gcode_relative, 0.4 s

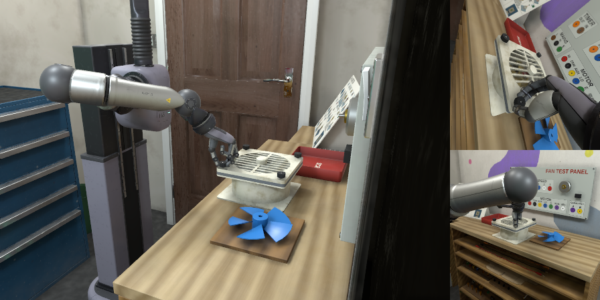R 426 -172 109, 0 0 -100, 80 60 0, 14, tips 13 25 104, 21 52 105, 5 53 105, -8 35 47. Base. Camera 803 -1007 463, -38 86 -33, 91 41 0

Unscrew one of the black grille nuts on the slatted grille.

G91 G1 X0.5 Y-0.6 Z-1.0 A-0.3 B0.1 C40.0 S0.1
M100 (ring) 0.0 0.9 0.2
